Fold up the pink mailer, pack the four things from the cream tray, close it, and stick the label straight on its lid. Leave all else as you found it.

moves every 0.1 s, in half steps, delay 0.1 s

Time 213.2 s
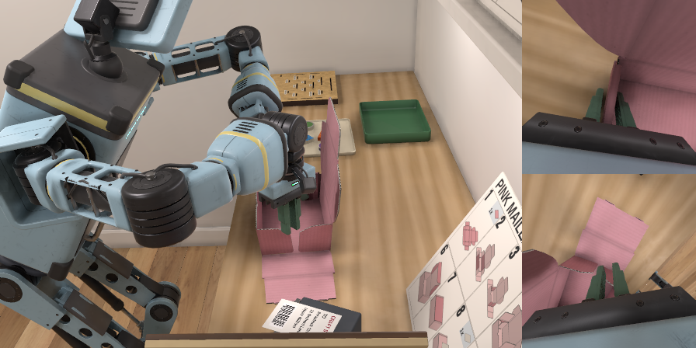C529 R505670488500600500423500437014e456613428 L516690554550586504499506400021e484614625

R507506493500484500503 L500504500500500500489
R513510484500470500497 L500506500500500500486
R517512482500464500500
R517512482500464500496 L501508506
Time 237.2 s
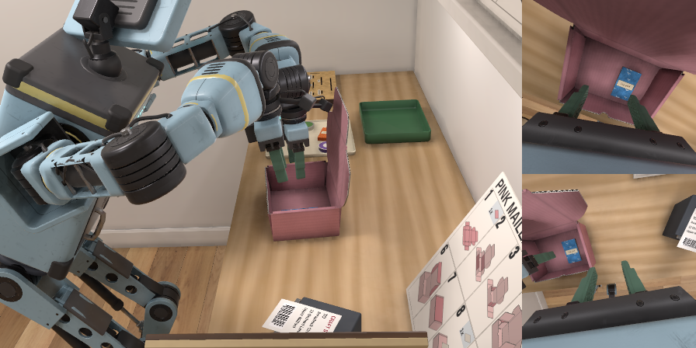C529 R503642496517599500501500400044e453595431 L511666551503600502522502402071e481601625

L497502606503468495500e470486588
L497502606503468495500e468494584
L497502606505466496500e465498582
L495504605504466498500e462498576
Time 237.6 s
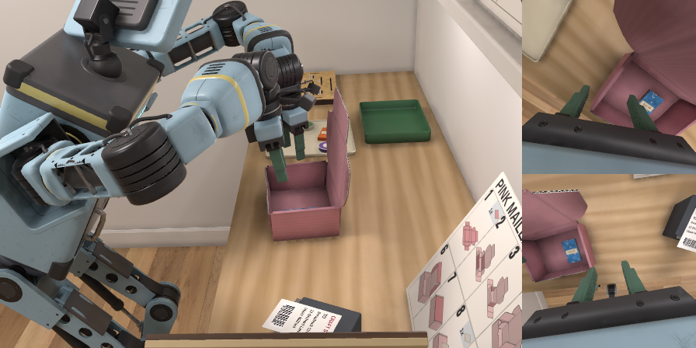C529 R503642496517599500501500400044e453596431 L510667574506600506545503411068e474599643

L498502604505466496500
L500504605505468496506
L507502605503468495503
L521502603503468495500e460508553
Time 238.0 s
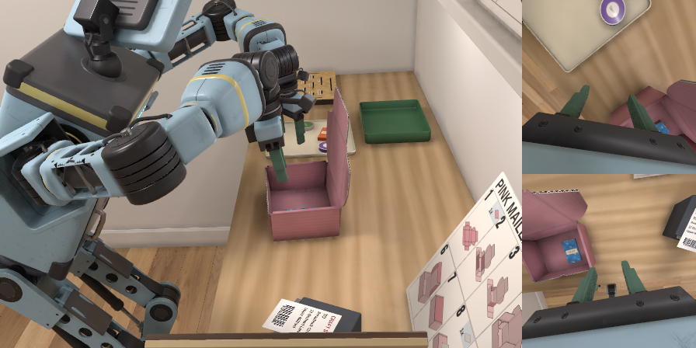C529 R503642496517599500501500400044e453596431 L511667597507599510566503425074e465601659

L537502596505470496500e472506535
L550502591505472496500e484508521
L560502587504472498500e492510512
L562502587502474497500e498512506
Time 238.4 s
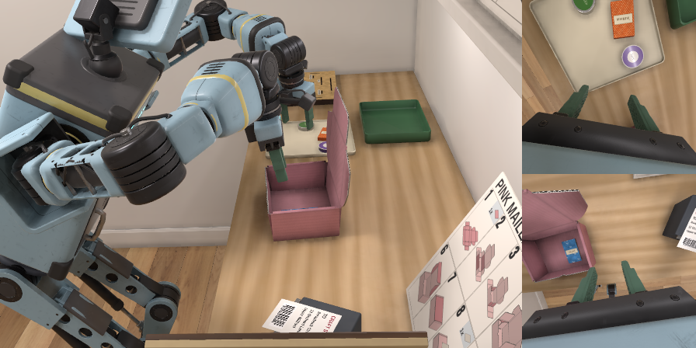C529 R503642496517599500501500400044e453596431 L520668618507599515581503442071e461603664

L564502585503474495500e503506499
L562502584504474493505
L559512577503476495500
L555530570503478495500
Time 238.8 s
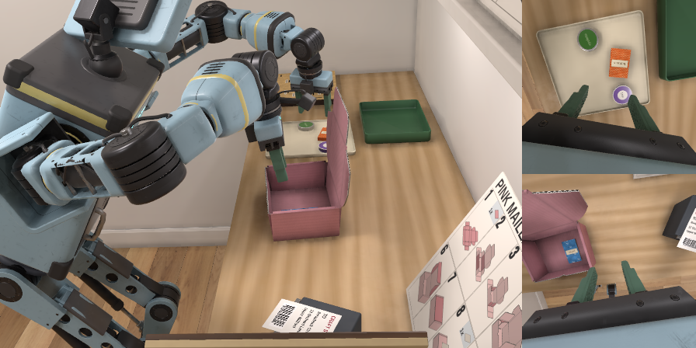C529 R503641496517599500501500400044e453596431 L533668636507598518591501459077e462605664

L541546551504484498500
L521554526
L507544507501498498500
L502522501
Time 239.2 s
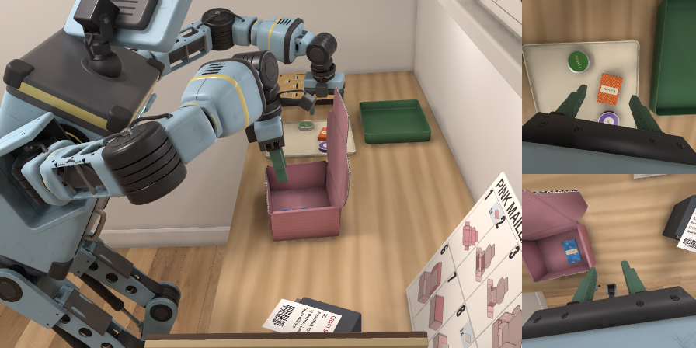C529 R503642496517599500501500400044e453596431 L540678645506598520595501468076e465610662

L500504500501500498503
hold
L499500497500500500495
hold
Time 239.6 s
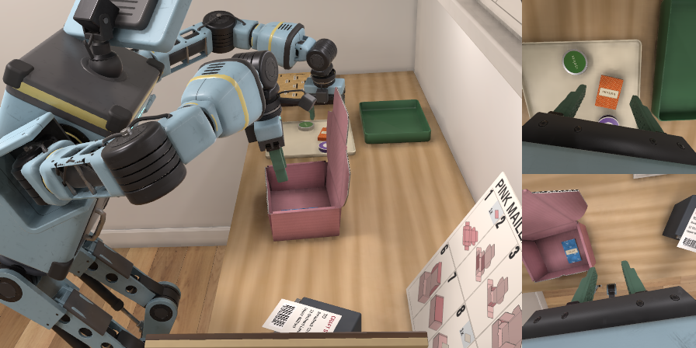C529 R503642496517599500501500400044e453596431 L540679645507598520595500468079e465611662

hold
L500500500
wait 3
L501530496e507504493
L503556492
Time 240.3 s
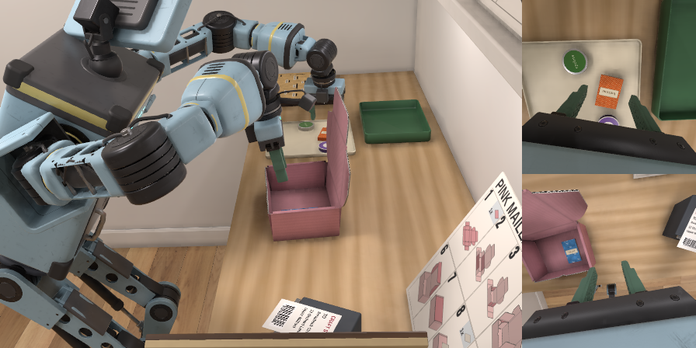C529 R503642496517599500501500400044e453596431 L540680645507598520595500468075e466611661

L502560494
L501544498
L500524500
hold
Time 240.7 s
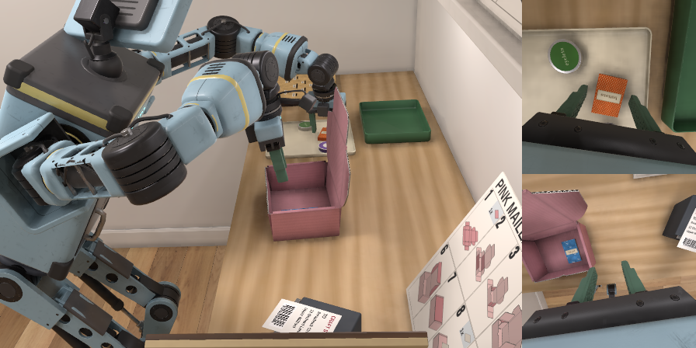C529 R503642496517599500501500400044e453596431 L540691644506598520595500468075e467615660

hold
L500500500500500500465
hold
hold
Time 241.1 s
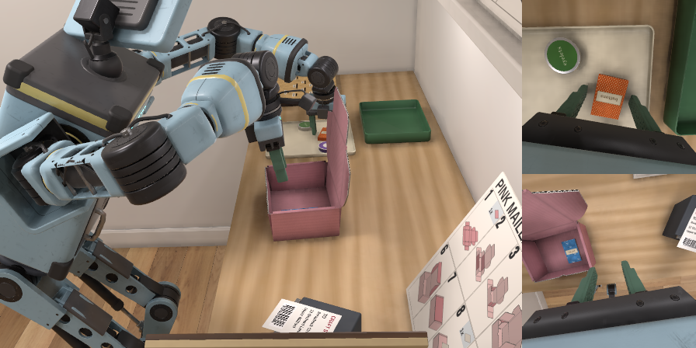C529 R503642496517599500501500400044e453596431 L540692644506598520595500468064e467615660

hold
hold
hold
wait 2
L501466498
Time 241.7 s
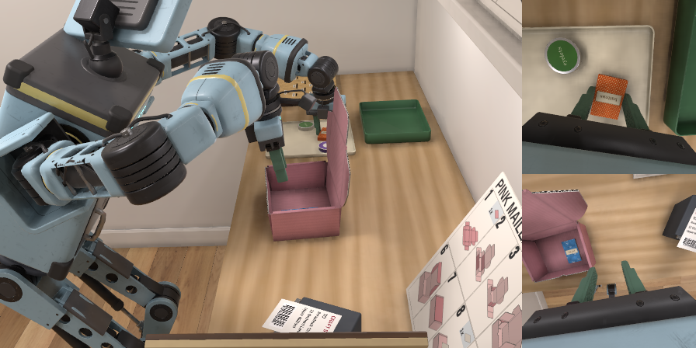C529 R503642496517599500501500400044e453596431 L540692644506598520595500468049e467615660

L499432497
L496408492500502500500
L485408483500506500500e486456507
L469428460500512500500e482456510
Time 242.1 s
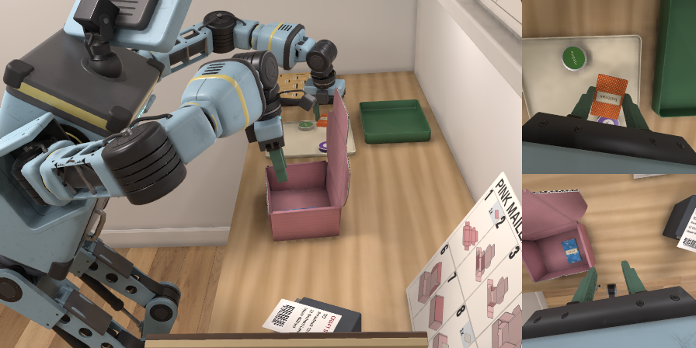C529 R503642496517599500501500400044e453596431 L539674642507598520594500466049e464608662

L451456436499520502500
L441478423499524502500
L436492419499524502500
L435498417499526502500
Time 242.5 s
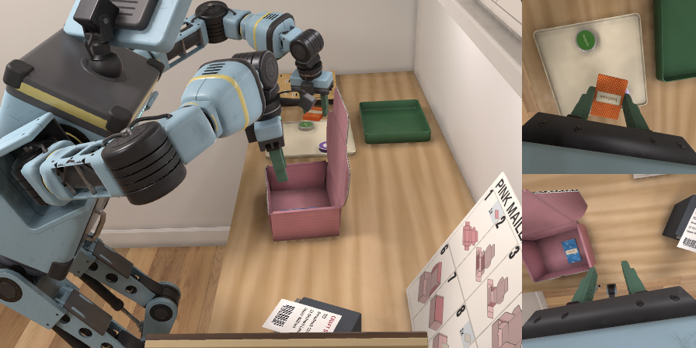C529 R503642496517599500501500400044e453596431 L527668627510598518587500451049e460603665

L435500417499526502500e498484496
L439500414500526500500
L444498410500528500500
L457498405499530502500
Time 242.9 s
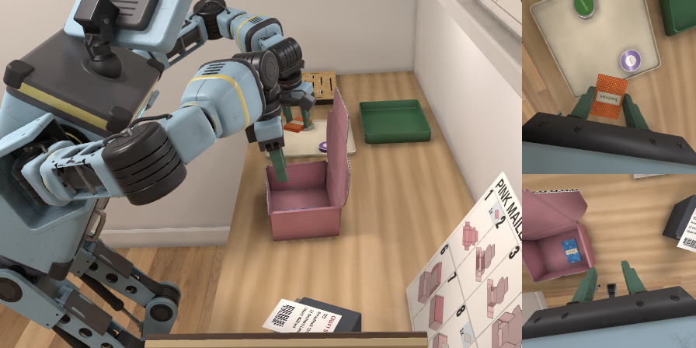C529 R503642496517599500501500400044e453596431 L515668611514598517578500437049e461601664

L474498399499532502500
L490498395499534502500e542484437
L500496395500534500500e543484428
L505496395500534500500e542492425
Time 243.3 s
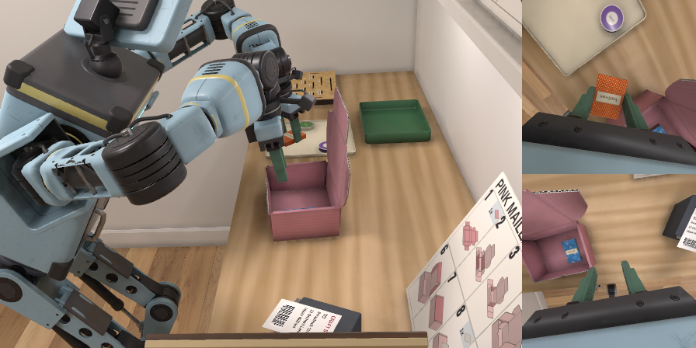C529 R503642496517599500501500400044e453596431 L510667586517598513558501418049e470598650

L505496395500534500500e538494424
L505498395500534500500e534494419
L505498395500534500500e531500417
L506496393498534499500e526502417
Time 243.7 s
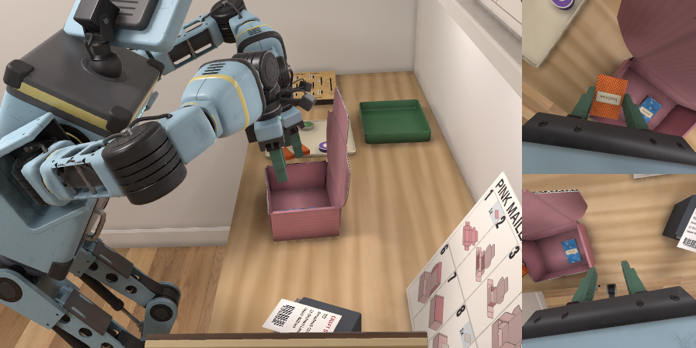C529 R503642496517599500501500400044e453596431 L511666563519598508535501406049e478597632

L506496393498534499500e522504416
L505500395498534499500e519508414
L502510398500532500500e515518419
L502538417500526500500e514530428
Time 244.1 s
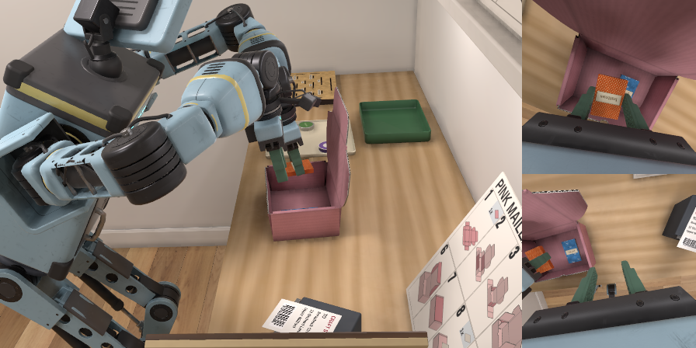C529 R503642496517599500501500400044e453596431 L511667540520598503511501401049e482599614

L503566442498520499500e513540448
L503582471e511544469
L501582491500504500500
L502566501
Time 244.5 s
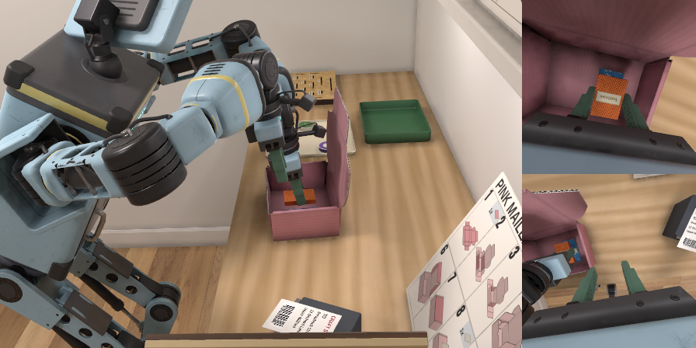C529 R503642496517599500501500400044e453596431 L512683532520598501501500400049e484608606

L501550503
L499526502
L499510502
hold
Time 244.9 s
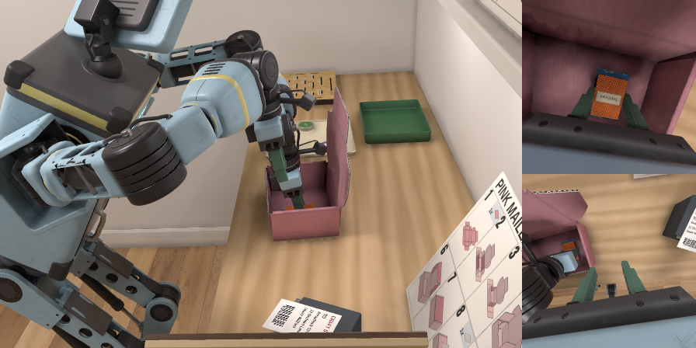C529 R503641496517599500501500400044e453596431 L511689532520598500501500400049e485612605

hold
L502502501500500500515
L502500501500500500511
hold
L500500500
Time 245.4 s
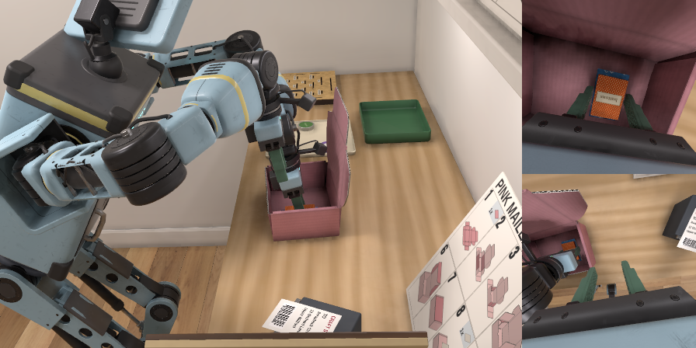C529 R503642496517599500501500400044e453596431 L512689532520598500501500400064e485612605

hold
hold
L500480500500500500506
L500448500e495468504
L499418504500498500500e491448511
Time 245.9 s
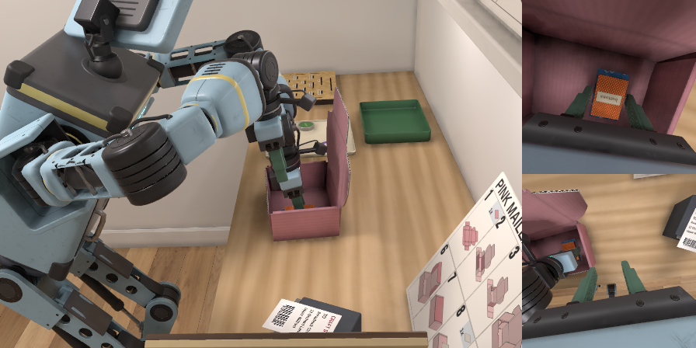C529 R503642496517599500501500400044e453596431 L512686532520598500501500400060e484609606

L498404511500496500500
L496416536499488502503
L498440568497476505500
L497472596497468508503
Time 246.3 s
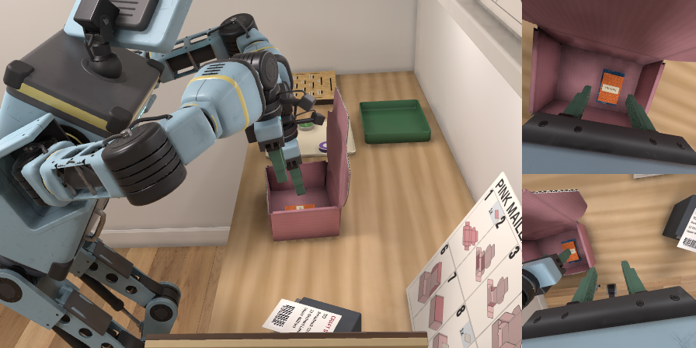C529 R503641496517599500501500400044e453596431 L511668538520598501508499400063e482600615

L497494606496464507500e483490592
L496504608496464507500e478494591
L494504607497464508500e474500591
L494504607497464508505e470508588
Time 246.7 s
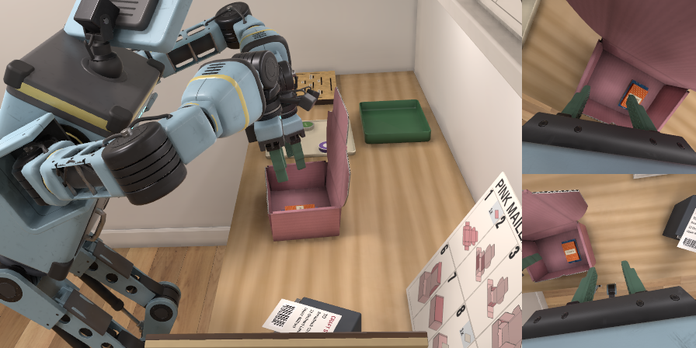C529 R503641496517599500501500400044e453596431 L511666561515599502533497406066e477599635

L494506607497464508500e465508585
L496506608496464507503e459508583
L497504606496464507500
L500504605497464508500
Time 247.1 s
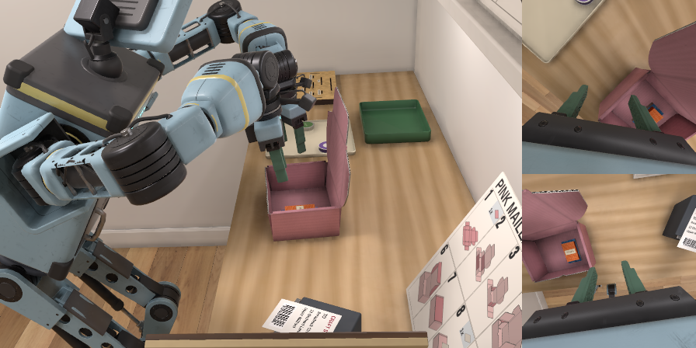C529 R503642496517599500501500400044e453596431 L510667584509600503558497418073e469601653

L508504604497464508500
L527504597497466505504
L552504585497472505500e483508522
L572504572498476506500
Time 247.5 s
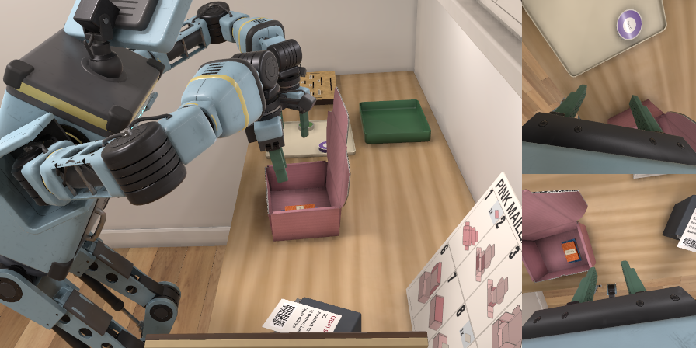C529 R503641496517599500501500400044e453596431 L515668606504600501577498436077e462605664

L586502562499480504500
L586512552499482502500
L578528545500486500500
L557544533500490500505
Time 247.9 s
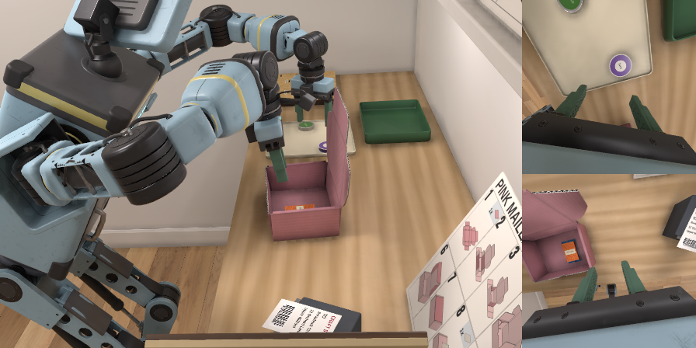C529 R503642496517599500501500400044e453596431 L532670618500600500586500448077e467608659

L531554518500494500500
L511546505501498498497e511516491
L503524499
hold
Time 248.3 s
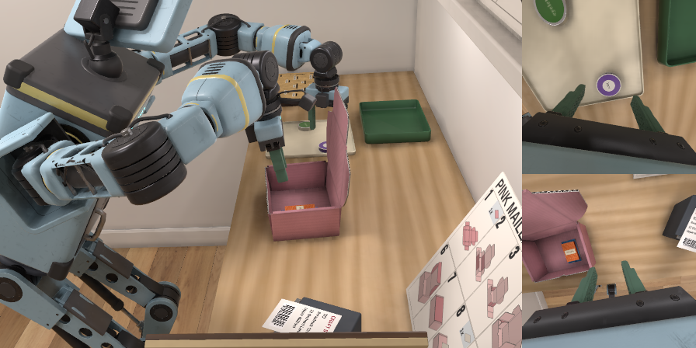C529 R503642496517599500501500400044e453596431 L538679622499600500587500451081e469612657

L500500500500500500500
hold
hold
hold
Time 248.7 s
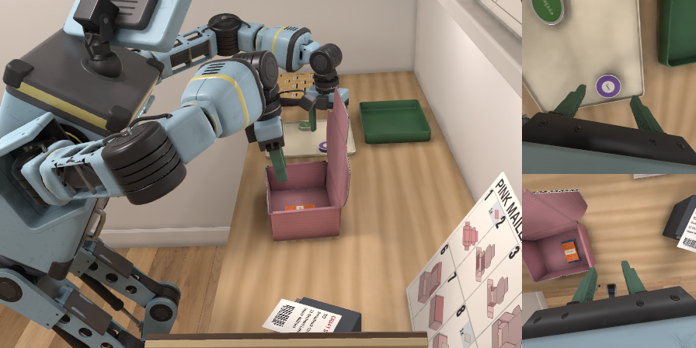C529 R503642496517599500501500400044e453596431 L538680622500600500587500451080e469612656

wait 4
L500498500
hold
hold
hold
L497530501
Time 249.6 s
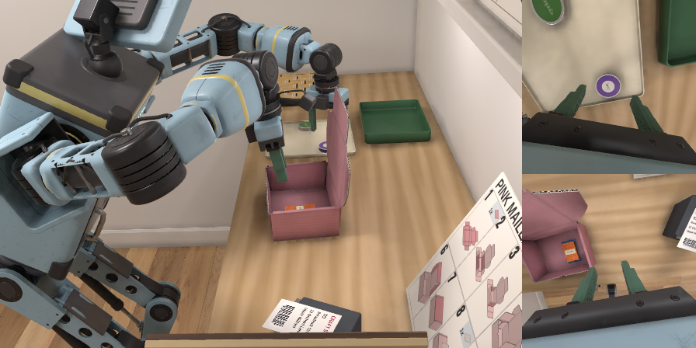C529 R503642496517599500501500400044e453596431 L538680622500600500587500451080e469612656

L496556499
L497560501
L500544500
L498526499
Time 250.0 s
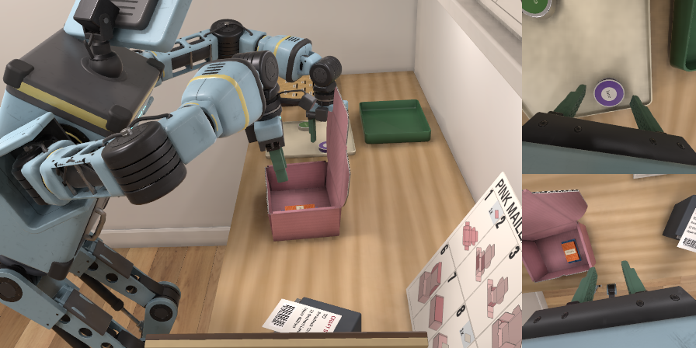C529 R503642496517599500501500400044e453596431 L538691622500600500587500451080e470617656

hold
hold
L499500502500500500465
hold
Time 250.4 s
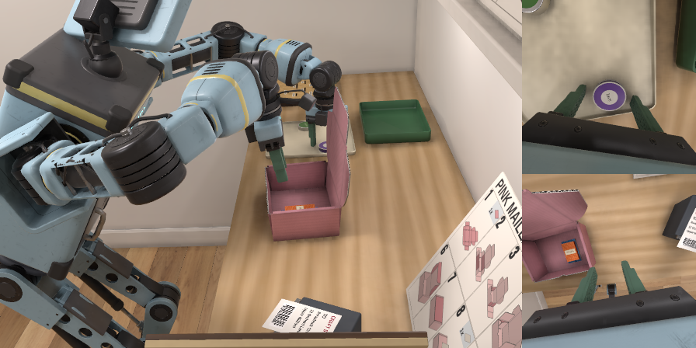C529 R503642496517599500501500400044e453596431 L537692622500600500587500451070e470617656

L502500501
hold
hold
hold
L498466499e496476502
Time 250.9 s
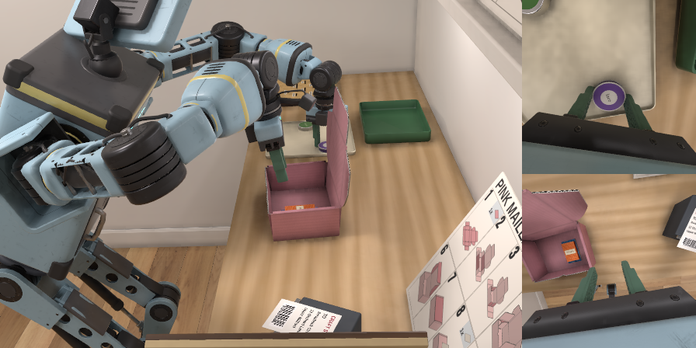C529 R503642496517599500501500400044e453596431 L538692622500600500587500451055e470617656

L498432499
L493408496500502500500
L482408488500504500500
L458428472500512500500
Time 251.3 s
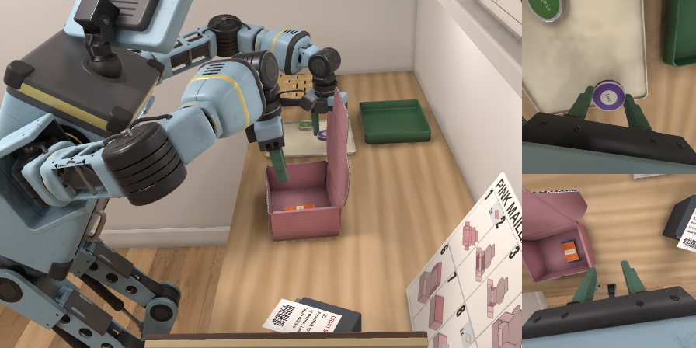C529 R503641496517599500501500400044e453596431 L536677621500600500587500450055e468609658

L433454456499518502500e476472522
L419478449501522503500e476478522
L415492444501524503500e481488518
L425498432499530502500e496494502
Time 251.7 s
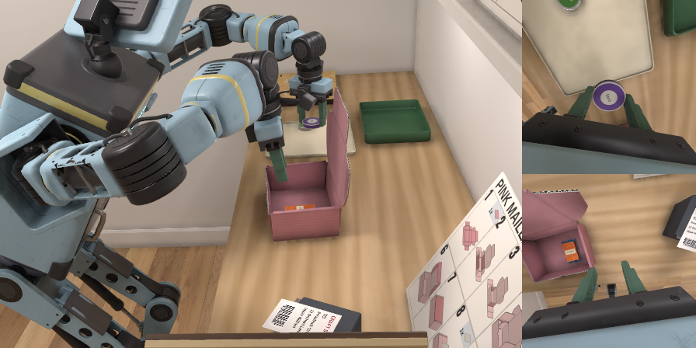C529 R503641496517599500501500400044e453596431 L522668612500600501579500439055e462605663

L443498419499536502500e511488483
L472496407499540502500
L497496400500544500500
L511498397500546500500
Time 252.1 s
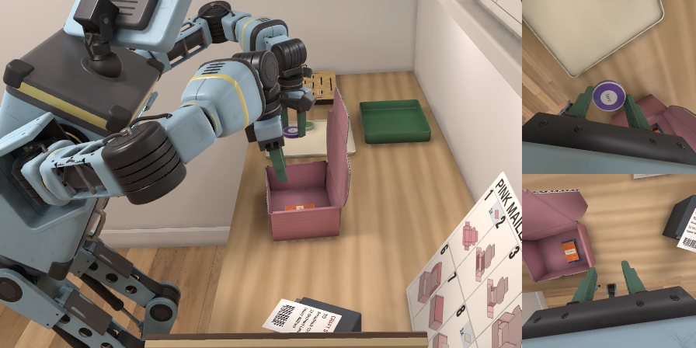C529 R503641496517599500501500400044e453596431 L512667594500600500560500420055e468603655

L517496398500546500500e548492417
L518494400500546500500
L520496398500544500500
L518506400498544499500
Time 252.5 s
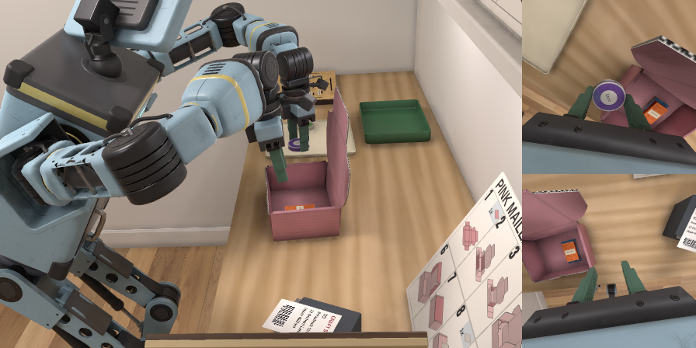C529 R503642496517599500501500400044e453596431 L515666572500600501529501404055e478602636

L517522408498542499500
L512552434498530499500e523528436
L508580462500516500500e516534458
L504590486500506500500
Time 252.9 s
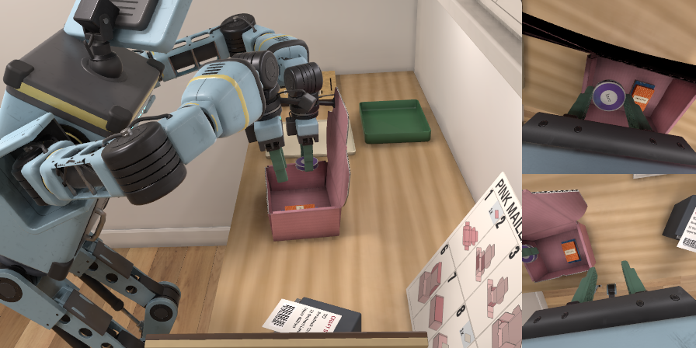C529 R503641496517599500501500400044e453596431 L518674555499600500503500400055e483608622

L501584498
L501566503
L499548502
L500526500
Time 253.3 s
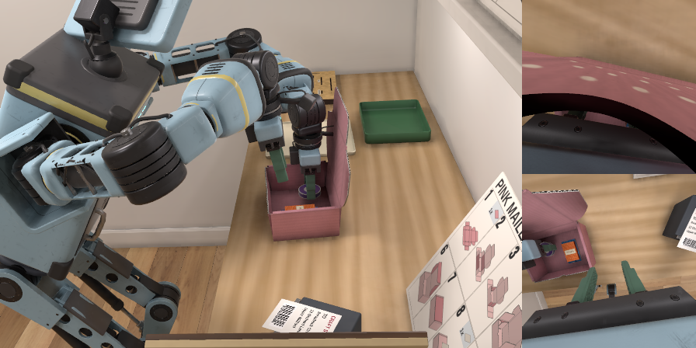C529 R503642496517599500501500400044e453596431 L518690554499600500502500400055e484617621

hold
hold
L500502500501500498500
hold
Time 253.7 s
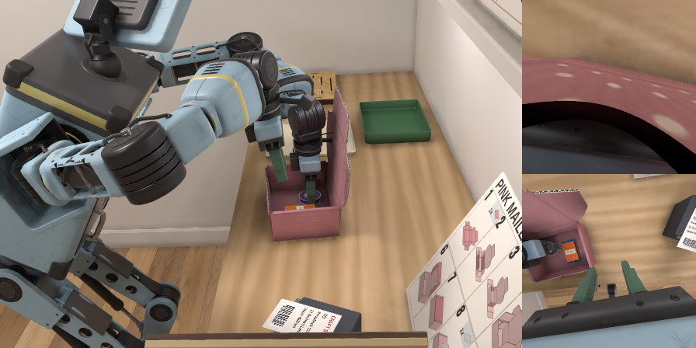C529 R503641496517599500501500400044e453596431 L518692554500600500502500400055e484617621

hold
L500502500500500500515
L500502500500500500511
hold
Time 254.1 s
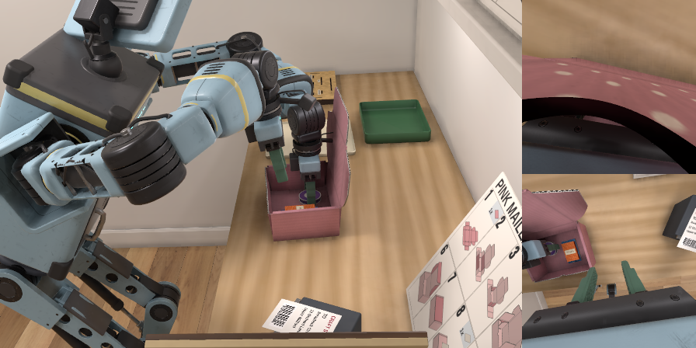C529 R503642496517599500501500400044e453596431 L518693554500600500501500400069e484617621

hold
L500494500
L500466500
L500432500e494462508
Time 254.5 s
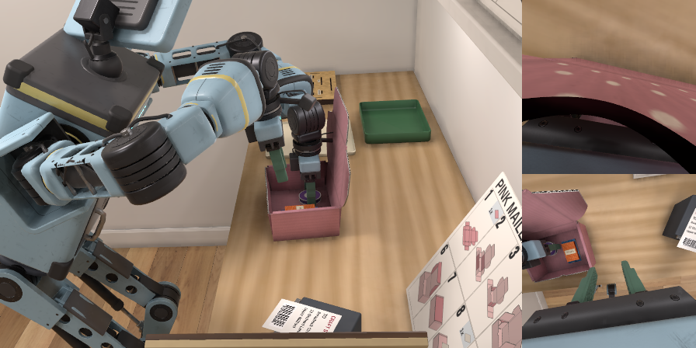C529 R503642496517599500501500400044e453596431 L518690554500600500501500400066e484616621

L499408502e492448509
L496402509500496500500e487444516
L494414534500486500500
L488440566501476503505
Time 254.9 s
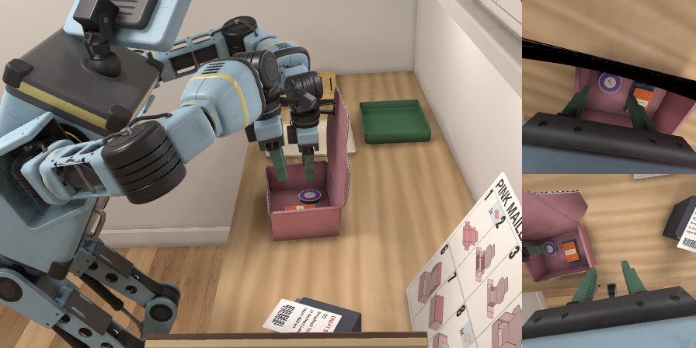C529 R503642496516599500501500400044e453596431 L518671557500600500506500400066e482605626

L485464588499468502500
L482492600500462500500
L482504603500460500500e462496587
L480502602500462500500e454496587
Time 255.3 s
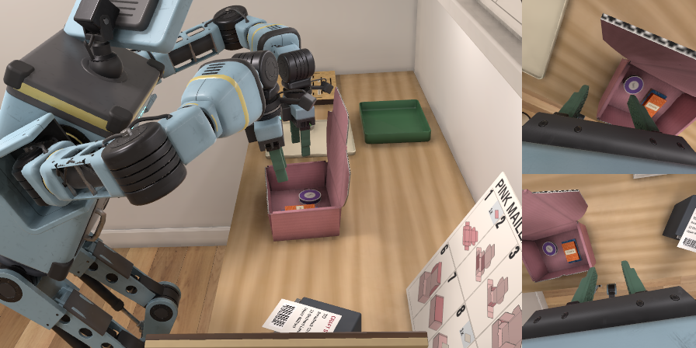C529 R503641496517599500501500400044e453596431 L515666575500600500529500404071e477603640

L480502602501462503500e452498581
L482504603501462503500
L488504605500460500500
L495504605500460500500
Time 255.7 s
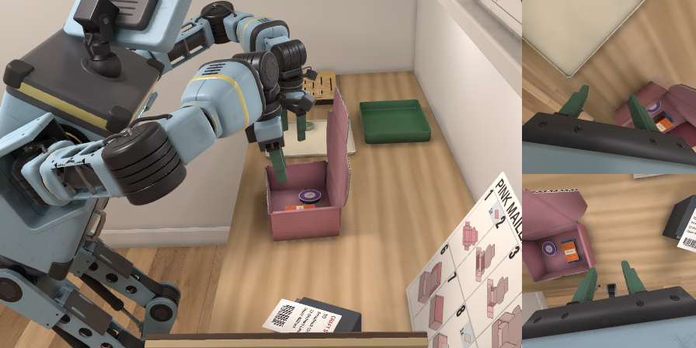C529 R503642496517599500501500400044e453596431 L511667600500600500558500419071e463604662

L507504603502462501500
L517504602502462501505e458510542
L524504602500462500500e462508535
L525502603500462500500e466510530
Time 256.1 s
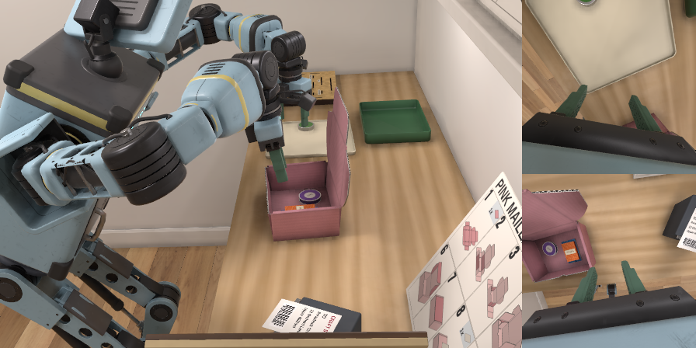C529 R503642496517599500501500400044e453596431 L515668623500600500579500439076e454607672

L524502602500462500500e472512525
L524504602500462500500e478510519
L526504601503462499500
L525506600503462499500
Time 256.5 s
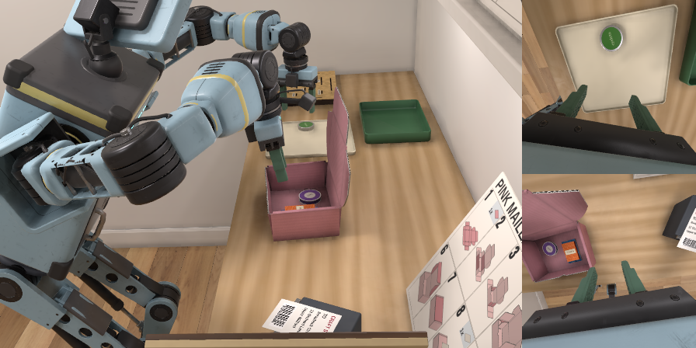C529 R503641496517599500501500400044e453596431 L519668642500600500592500460076e449608676

L521522591500466500500
L519540577500472500500
L512552547503484499500
L505550518501494498500
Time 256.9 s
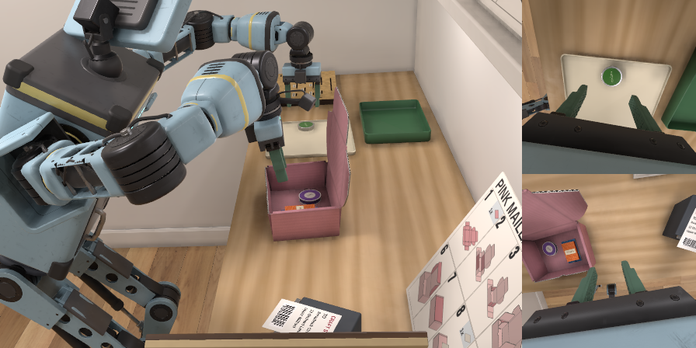C529 R503642496517599500501500400044e453596431 L524674660499600500599501483076e448612677

L501532503
hold
hold
hold
hold
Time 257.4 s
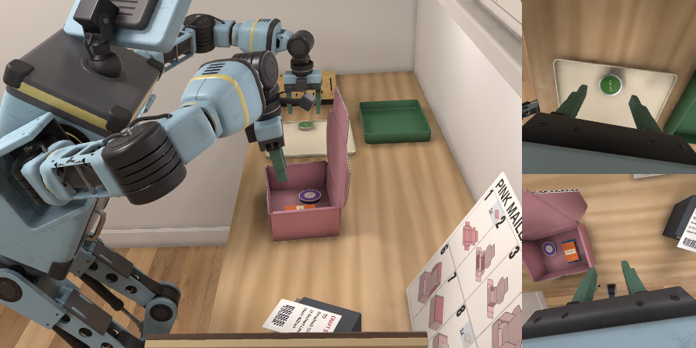C529 R503642496517599500501500400044e453596431 L524680661500600500599500484076e448614677

L503530502502500501500e506502494
L507558504e514510493
L505562503e512514493
L502548501
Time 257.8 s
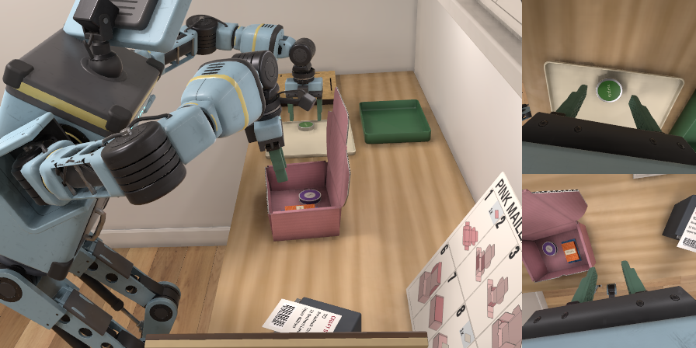C529 R503642496517599500501500400044e453596431 L525689662499600501599501484076e450616676

L500524500
hold
L500500500
L500500500500500500465
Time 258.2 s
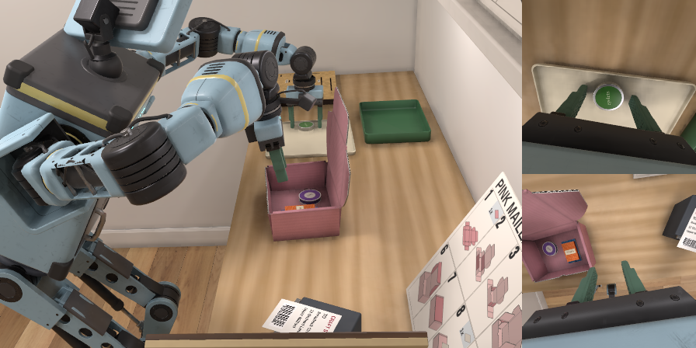C529 R503641496517599500501500400044e453596431 L525692662500600501599501484076e451617676

hold
hold
L500500500
hold
